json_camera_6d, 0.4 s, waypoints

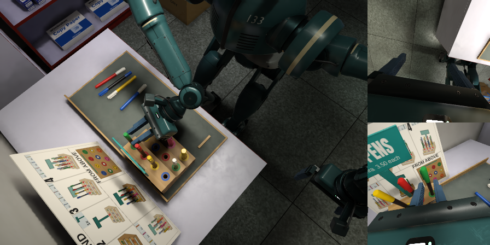R -142 40 688, -78 53 33, -44 -84 31, 24. L 341 177 606, 2 35 94, -72 -65 25, 110. Base. Camera 824, -2 -35 -94
{"right": {"position": [-0.142, 0.040, 0.688], "rotation": [-0.440, -0.104, -0.892, -0.438, -0.842, 0.315], "gripper": 0.024}, "left": {"position": [0.341, 0.177, 0.606], "rotation": [-0.694, 0.679, -0.238, -0.720, -0.646, 0.255], "gripper": 0.110}, "base": [0.000, 0.000, 0.000]}

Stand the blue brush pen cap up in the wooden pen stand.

{"right": {"position": [-0.150, -0.020, 0.709], "rotation": [-0.589, 0.062, -0.806, -0.493, -0.817, 0.298], "gripper": 0.024}, "left": {"position": [0.341, 0.177, 0.605], "rotation": [-0.694, 0.679, -0.238, -0.720, -0.646, 0.255], "gripper": 0.110}, "base": [0.000, 0.000, 0.000]}
